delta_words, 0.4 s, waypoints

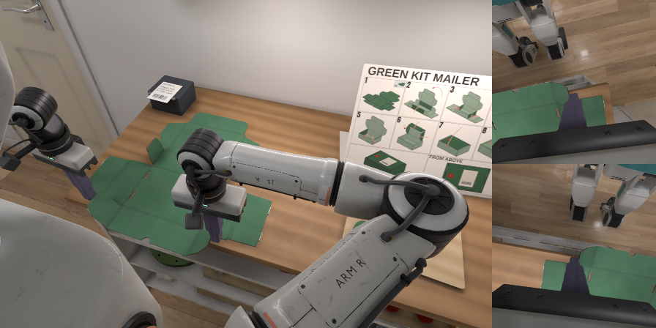R -68 587 315, 0 100 0, -96 1 28, 0. L -389 585 427, -1 100 0, -92 -1 38, 0. Base. Camera 647, 0 75 67, 100 0 0

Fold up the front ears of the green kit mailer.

R left 41 up 18 away 15 tipaway 0 open 1 L right 41 up 17 near 15 tipright 1 open 1 B499500500
